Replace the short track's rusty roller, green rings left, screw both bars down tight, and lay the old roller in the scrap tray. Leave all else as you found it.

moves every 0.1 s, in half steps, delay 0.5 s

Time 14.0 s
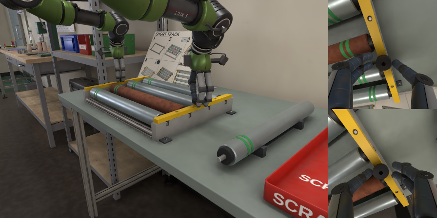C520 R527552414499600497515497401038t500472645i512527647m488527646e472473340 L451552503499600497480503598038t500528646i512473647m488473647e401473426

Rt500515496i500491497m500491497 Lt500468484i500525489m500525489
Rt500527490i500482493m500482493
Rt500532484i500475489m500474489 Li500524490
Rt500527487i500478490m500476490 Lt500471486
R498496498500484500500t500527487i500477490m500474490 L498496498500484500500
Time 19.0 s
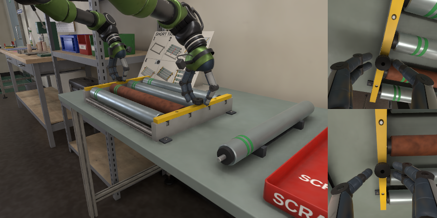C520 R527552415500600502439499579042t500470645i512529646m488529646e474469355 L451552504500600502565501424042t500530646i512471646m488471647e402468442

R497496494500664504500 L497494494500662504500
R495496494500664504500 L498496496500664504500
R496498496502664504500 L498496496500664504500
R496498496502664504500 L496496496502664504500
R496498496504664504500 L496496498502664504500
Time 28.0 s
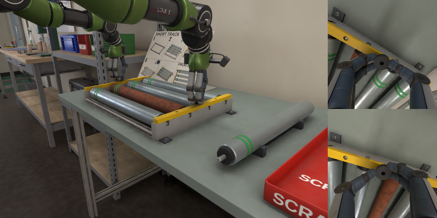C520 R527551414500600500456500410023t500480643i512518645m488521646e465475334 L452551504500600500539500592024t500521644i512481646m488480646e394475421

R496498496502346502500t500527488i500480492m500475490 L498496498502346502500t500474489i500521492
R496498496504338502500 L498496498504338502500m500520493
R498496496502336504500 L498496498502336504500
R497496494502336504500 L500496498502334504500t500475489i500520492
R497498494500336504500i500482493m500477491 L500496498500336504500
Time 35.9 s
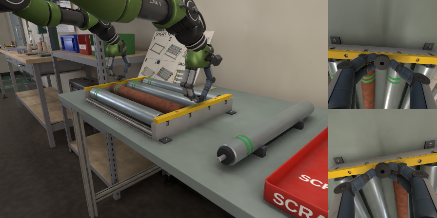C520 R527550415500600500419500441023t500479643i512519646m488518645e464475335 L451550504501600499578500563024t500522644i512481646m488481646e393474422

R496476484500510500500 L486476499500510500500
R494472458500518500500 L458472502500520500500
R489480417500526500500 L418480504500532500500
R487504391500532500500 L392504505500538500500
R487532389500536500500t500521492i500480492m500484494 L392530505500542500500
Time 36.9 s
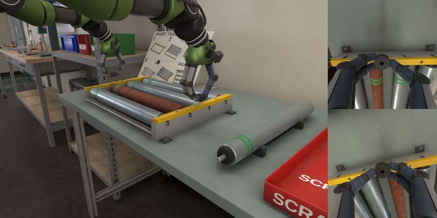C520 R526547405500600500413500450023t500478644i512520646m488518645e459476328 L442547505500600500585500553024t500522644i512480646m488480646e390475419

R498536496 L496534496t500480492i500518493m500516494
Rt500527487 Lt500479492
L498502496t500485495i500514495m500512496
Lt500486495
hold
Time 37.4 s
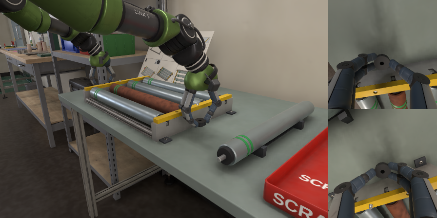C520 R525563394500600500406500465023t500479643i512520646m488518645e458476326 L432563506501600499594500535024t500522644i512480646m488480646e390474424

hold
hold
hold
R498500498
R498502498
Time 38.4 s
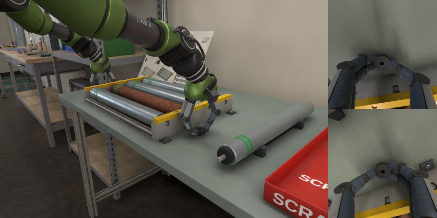C520 R525567394500600500406500466023t500479643i512520646m488518645e459476327 L431568505500600499594500534024t500522644i512481646m488480646e391474425

R498498498500498500500t500514495i500486495m500489496 L500498498502498500500t500492498i500507498m500506498
R498498498500496500500t500501500i500499500m500499500 L500498498502496500500t500501500i500501500m500501500
R498498498500498500500t500499500i500501500m500501500 L500498498500498500500t500501500i500498500m500499500
R500494498500502500500t500498500i500503500m500503500 L500494498500502500500t500502500i500497500m500497500
R500476498t500497500i500503500m500504500 L498474498t500503500i500496500m500496500
R500450498500506500500t500494500i500507500m500509500 L498450498500506500500t500507500i500491500m500492500
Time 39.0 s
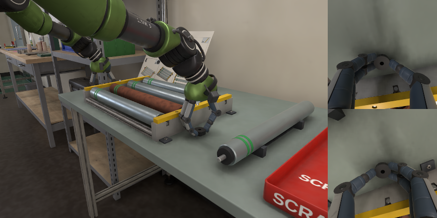C520 R525568394500600500406500466023t500479643i512520646m488518645e459476327 L431568505500600499594500534024t500522644i512481646m488480646e391474425

R500416498500528500500t500492501i500507500m500509501 L500416498500528500500t500507500
R500394502500558500500t500495501 L504394498500558500500t500504500m500494500
R500398522500586500500 L522396496500586500500
R503416546500606500500t500503501i500496500m500496500 L546416495500606500500t500497501i500504500m500504500
R508444580500618500500 L578446494498616500500t500496501
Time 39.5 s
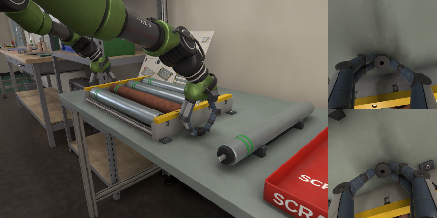C520 R525567394500600500406500465029t500476644i512523646m488521645e459476327 L431567505500600500594500535030t500525645i512477646m488477646e390474425

R512470599498622498500t500504500 L598472494498622500500i500505500
R512500597498620498500t500501500i500499500m500499500 L596500492498620500500t500498500i500502500m500501500
R510522579498610498500t500507498i500495499m500495499 L580524492498610500500t500492498i500506499m500505499
R505542548498578500500t500503500i500499500m500498500 L551544491498578498500t500496499i500502500m500502500
R500550522498544500500t500508498i500495499m500494499 L525552491498544498500t500491498i500506499m500506499
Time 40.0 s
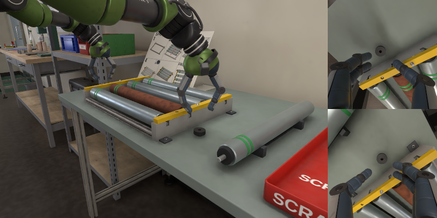C520 R525548398499600501401499511040t500470645i512528646m488528646e462475332 L435548505500600501599500489041t500530645i512471647m488472646e392473428

R498542504t500504501i500495501m500495501 L509542491t500496501i500505501m500505501
R498526498t500510501i500490501m500490501 L501524494t500491501i500510501m500510501
Rt500503501i500496501m500497501 Lt500498500i500503500m500503500
Rt500506498i500495498m500495498 Lt500490496i500508497m500508497
Rt500511495i500491496m500490496 Lt500486493i500511495m500510495
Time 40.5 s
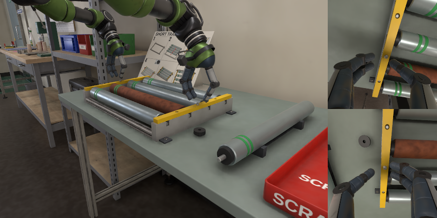C520 R527550414500600500430500571030t500476644i512523646m488523646e473470353 L450550505499600500570501429029t500523645i512477646m488477646e402468442

Rt500515493i500488495m500487495
Lt500486494i500511496m500511496
hold
Rt500513495
hold
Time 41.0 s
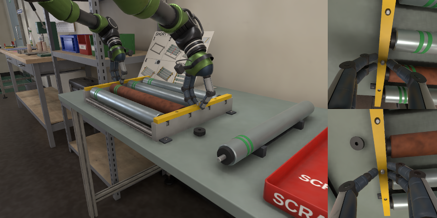C520 R527556414500600500436500577017t500483645i512517647m488517647e476467358 L451556504500600499564500424016t500517645i512484646m488483646e404466447

R500492498 L500490498
R500478498 L500478498
R500464498 L500464498
R500454496 L500452498
R510450483 L489448511
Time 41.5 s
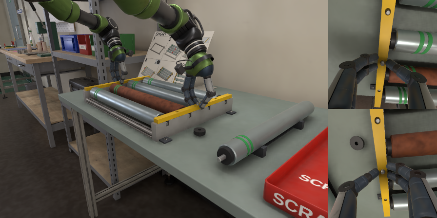C520 R527556414500600500436500576013t500485644i512516646m488516646e476467358 L451556504500600499565500424014t500515644i512484646m488484645e404466447

R528452461 L469450533
R553468432 L446468562
R575494406 L425494590
R577526404 L423526590
R559554424 L439552573
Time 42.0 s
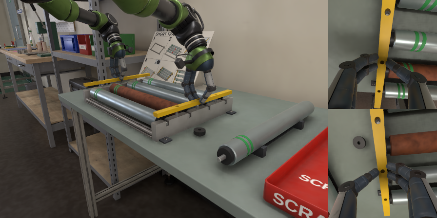C520 R527551414500600500435500576014t500485644i512516646m488516646e475468357 L451551504500600500565500424014t500515644i512484646m488484645e403467445

R533558452 L462556540
R516542476 L480538516
hold
L496502498
hold
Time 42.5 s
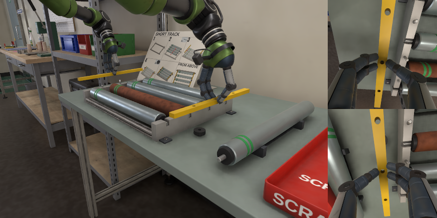C520 R539549401499600500436500577014t500485644i512516646m488516646e475471349 L440549518500600499565499424014t500515644i512484646m488484646e402463454

hold
hold
hold
hold
hold
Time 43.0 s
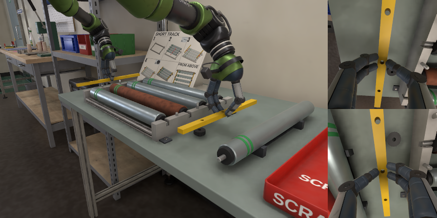C520 R542556397500600500436500576014t500485644i512516646m488516646e477470348 L437556522500600499564499424014t500515644i512484646m488484646e403456464

L499494494
hold
hold
hold
hold
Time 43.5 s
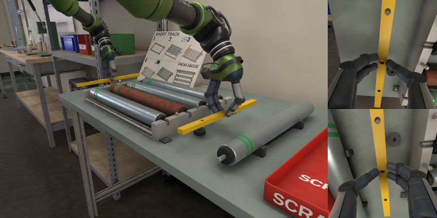C520 R542556397500600500436500576014t500485644i512516646m488516646e477470348 L437556522500600499565500424014t500515644i512484646m488484646e403455465

R500502498 L500500498e503500506
R500516498e502516502 L500514498e502514504
R500534498e502534502 L500532498e502532504
R500550496e502548504 L500550496e503544506
R500558498e502554504 L500556496e503550508
R500554498e502556502 L500554498e502554504
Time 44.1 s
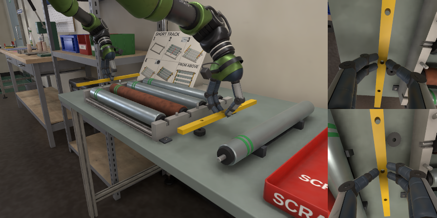C520 R542556397500600500436500576014t500485644i512516646m488516646e477470348 L437556522500600499565500424014t500515644i512484646m488484646e403456464

R500542498e500548500 L500540498e500548500
Le500530500
R498508496 L498506496
hold
hold
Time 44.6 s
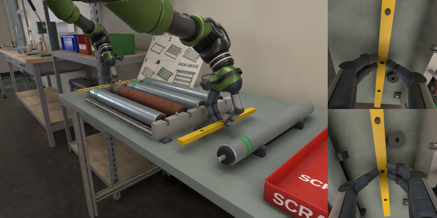C520 R542564397500600500436500576014t500485644i512516646m488516646e477477349 L437564522500600499565500424014t500515644i512484646m488484646e403462465

hold
hold
R500498498500498500500t500510496i500490497m500489496 L500496498500498500500t500489496i500510496m500510497
R500498498500496500500t500504499i500496499m500495499 L500496496500496500500t500495499i500504499m500504499
R500498498502498500500t500499500i500501500m500501500 L500496496500498500500t500501500i500499500m500499500
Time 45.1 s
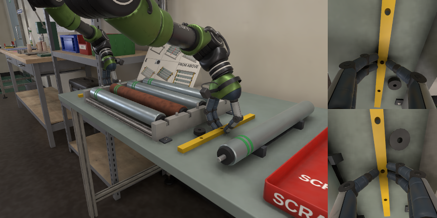C520 R542568397500600500436500576014t500485644i512516646m488516646e477483348 L437568522500600499565500424014t500515644i512484646m488484646e403469464

R500494498502502500500t500498500i500502500m500502500 L500496496500502500500t500502500i500498500m500498500
R500472496t500497500i500503500m500503500 L500494496t500503500i500497500m500497500
R498442498t500497500i500504500m500504500 L500490498t500503500i500496500m500496500
R494404503502496498500t500494500i500505500m500506500 L500484496t500507500i500493500m500494500
R483376512504488498500t500495501 L498474496t500507500m500494500
R457378533513470491500t500487501i500511500m500512500 L498462496502500500500t500506501
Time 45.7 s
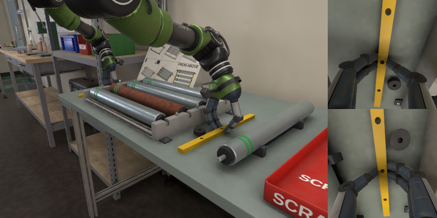C520 R542568397500600500435500576016t500483644i512517646m488517646e477483348 L437568522500600499565499424016t500517644i512483646m488483646e403469464

R429398557520448484500t500485501i500514500m500514500 L498454496
R403434578528430475500 L495448492506500497500
R387460594529416469500t500493500 L491446489510500497500
R378480605529410467500 L486448485514500495500i500499500
R375488609525406469500 L484452482517500492500
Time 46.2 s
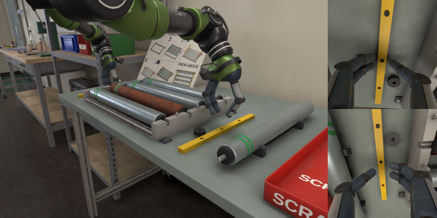C520 R541553398501600502433500574028t500477645i512523646m488523646e474485345 L437566522500600499564499424031t500524644i512476646m488477646e402470462

R375496611521406474500t500499500 L484460480519500492500
R375502613516404478500 L484466478521500492500
R375508613512404485500 L482470478521500492500
R375514613509404491500 L482474478521500492500
R379518613510406495500 L482476478521500492500
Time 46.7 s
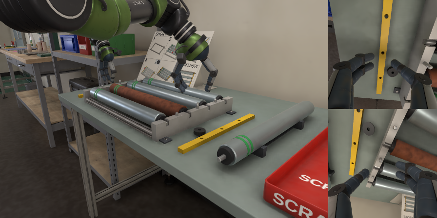C520 R522542415513597522406505534055t500463645i512536646m488536646e461488332 L435556521502600505565502424034t500526645i512475646m488475646e399476453

R386526606510410497500 L482476478521500492500
R408548582510428499500 L482476478521500492500
R431570555508450499500 L482476478521500490500
R461578528506472501500 L482478480519500492500
R479572510 L484480482517500492500
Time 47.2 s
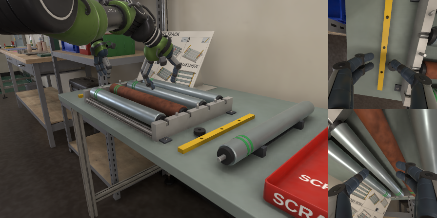C520 R497543438505593537405516472056t500462645i512536646m488536646e458488328 L432550517508598519565510424034t500526645i512474646m488475646e394483438

R492558501 L488484485514500495500
R496542498t500504500i500496500m500496500 L491488489510500497500
R498528498500498500500t500512500i500488500m500488500 L495492492506500497500
R500516498t500512500
R500508498t500502500i500499500m500499500
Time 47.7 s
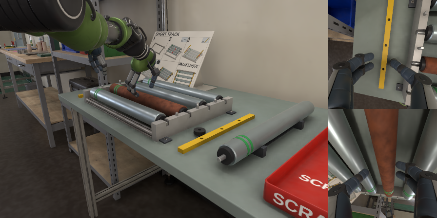C520 R482554452490591540424519438056t500462645i512536646m488536646e459488335 L429545514513594532566516426034t500526645i512474646m488475646e390487426

Rt500510497i500492498m500493498
Rt500523490i500482494m500482494
Rt500532486i500475492m500474492
Rt500530487m500475492
Rt500532487i500471491m500471491
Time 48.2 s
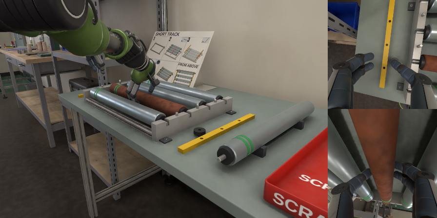C520 R481561452489591540425519437042t500470646i512530647m488530647e459488337 L428544512515592537566519427034t500526645i512474646m488475646e388488420

hold
hold
Rm500471490
R499498494
hold
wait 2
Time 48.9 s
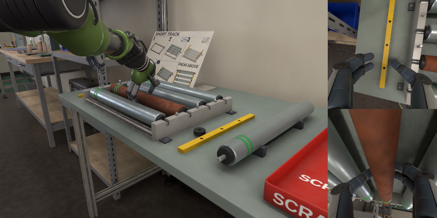C520 R481561452489591540425519437039t500473644i512529646m488529646e459487337 L428544512515592537566519427034t500526645i512474646m488475646e388488420

R500484496
R500468496
R500444498
R500420498
R511402489502504500500
R528394475500510500500
R561410451500518502500
R591434428498528504500
R616460412498536504500
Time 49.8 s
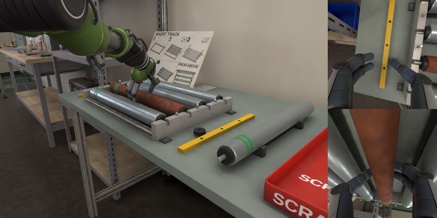C520 R481559451489591539425518437039t500472644i512529647m488529646e459488336 L428544513515592537566519427034t500526645i512474646m488475646e388488420

R627478401498542504500
R630488396498544502500
R632492394498548500500
R632494396500548500500
R634496396500550500500
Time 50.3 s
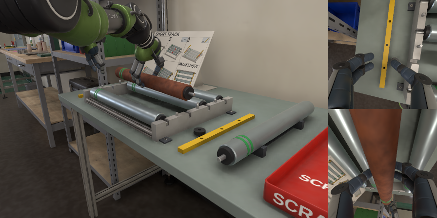C520 R489542446492591540420518443039t500473644i512529647m488529646e458488329 L427544512515592537566518427034t500526645i512474646m488475646e388488420

R634496396500550500500
R634496394500552500500
R634496394500552500500
R634496396500552498500
R636496396500552498500
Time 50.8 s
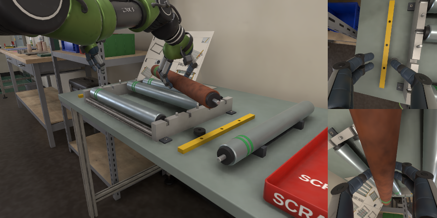C520 R515540427501592540406515469039t500473644i512529647m488529646e456488323 L428544512515592537566519427034t500526645i512474646m488475646e388488420

R634496396498552498500
R634498396498552500500
R634496396500552500500
R636496396500552500500t500531487i500471489
R636494396500550498500
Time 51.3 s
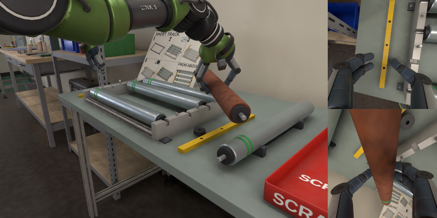C520 R542541407514592538401514502039t500473644i512529647m488529646e456488324 L428544512515592537566519427034t500526645i512474646m488475646e388488420

R636494398500550498500
R634494396498552498500
R634494398498552498500
R632496400500550498500
R616510412500544498500
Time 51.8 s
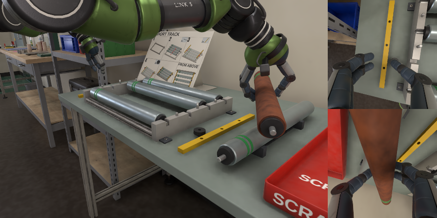C520 R569541387525592531407513536039t500473644i512529647m488529646e465488330 L428544512515592537566519427034t500526645i512474646m488475646e388488420

R593526428500536498500
R559542452500524500500
R531548473
R511536489
hold
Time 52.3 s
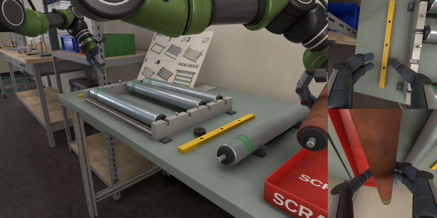C520 R596542368534592520425513564039t500473644i512529647m488529646e484484335 L428544512515592537566519427034t500526645i512474646m488475646e388488420

hold
hold
hold
hold
hold
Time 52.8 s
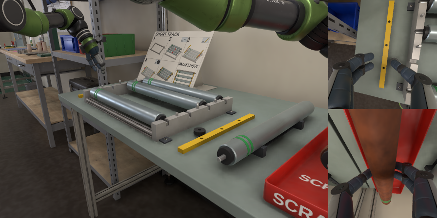C520 R609551358536592515436513576039t500473644i512529646m488529646e497478337 L428544512515591537566519427034t500526645i512474646m488475646e388488420

hold
R496490502
hold
hold
hold
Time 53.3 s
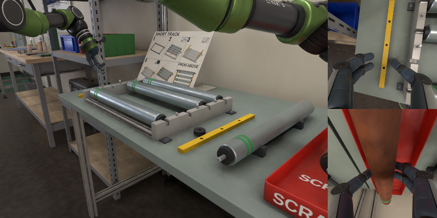C520 R609552358537592515436513576039t500473644i512529646m488529646e498478338 L428544512515592537566519427034t500526645i512474646m488475646e388488420

hold
R486498499
R474508501
R472528501
R478542502
R488546501
R494542501
R496534500
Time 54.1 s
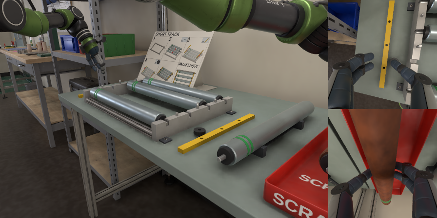C520 R609552359537592515436513576039t500472644i512529646m488529646e498478338 L428544512515592537566519427034t500526645i512474646m488475646e388488420

R496528498
R494516499
hold
hold
hold
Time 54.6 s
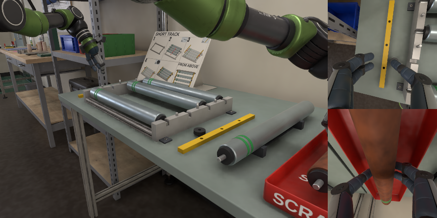C520 R605560359537592515436513576039t500473644i512529646m488529646e498478338 L428544512515592537566519427034t500526645i512474646m488475646e388488420

hold
R498498498500498498500t500516495i500484495m500485496
R500498498500496498500t500500501i500499500m500499500
R498498498500498500500t500499500i500501500m500501500
R498492498500502500500t500498500i500502500m500503500
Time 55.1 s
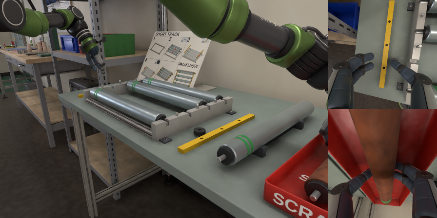C520 R605564359537592515436513576039t500473644i512529646m488529646e500477339 L428544512515591537566519427034t500526645i512474646m488475646e388488420

R498468500t500497500i500503500m500503500
R496438502498502502500t500492500i500507500m500507500
R481406514497502506500i500507500m500506500
R459390534495502515500t500495501i500504500m500503500
R428410566493502525500t500494501i500505500m500505500
R401442593490502535500
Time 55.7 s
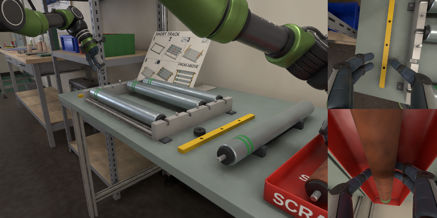C520 R605564359537592515436514575044t500470645i512531647m488532646e500477339 L428544512515591537566519427034t500526645i512474646m488475646e388488420

R383474613486502544500
R377494617485504548500
R388502606484502544500
R408504586488502535500
R439502554492502523500
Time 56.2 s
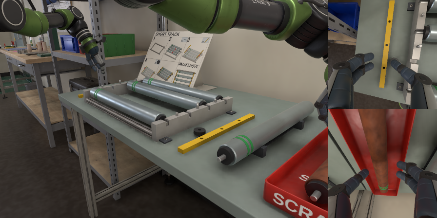C520 R601548363532594512437512576059t500462645i512538647m488538646e493480339 L428544512515591537566519427034t500526645i512474646m488475646e388488420

R467500528
hold
hold
R498498500500500502500
hold
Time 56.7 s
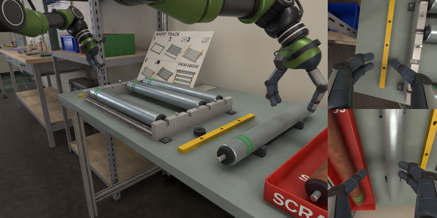C520 R579546383506600502436502577065t500459646i512541647m488541646e493478348 L428544512515592537566519427034t500526645i512474646m488475646e388488420

R498504500
R498534500500498500500
R496566500
R496578500498498500500
R496572498
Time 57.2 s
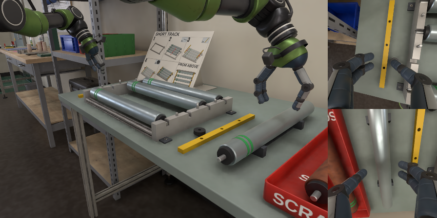C520 R574546387500600501436500577065t500459646i512541647m488541646e493477351 L428544512515591537566519427034t500526645i512474646m488475646e388488420

R498554498500498500500
R498542498t500504500i500496500m500496500
R498528498t500512500i500488500m500488500
Rt500512500m500488500
R500506498t500512500i500488500m500488500
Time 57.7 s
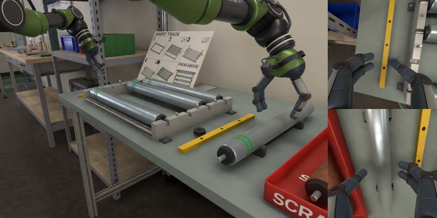C520 R574554387500600500436500577065t500459646i512541647m488541646e495476352 L428544512515591537566519427034t500526645i512474646m488475646e388488420

Rt500503499i500498499m500498500
Rt500513496i500492498m500492498
Rt500526490i500482494m500482494
Rt500534484i500474491m500475491
Rt500532485
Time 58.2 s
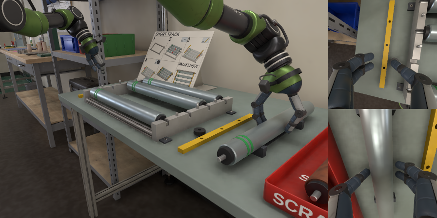C520 R574562388500600500435500576048t500467646i512533647m488533647e498474354 L428544512515592537566519427034t500526645i512474646m488475646e388488420

R498494500t500533485i500472490m500472490
R498474500t500533486i500471490
R496448500
R494410505502502500500
R487382509502506502500
